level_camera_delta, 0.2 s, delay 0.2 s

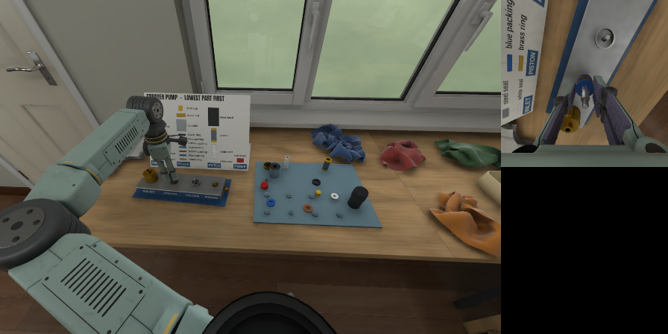R -286 504 496, 0 100 0, 27 0 -96, 29. Base. Camera 1320, 0 69 72, 100 0 0

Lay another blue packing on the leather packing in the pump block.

R500509500500500500490
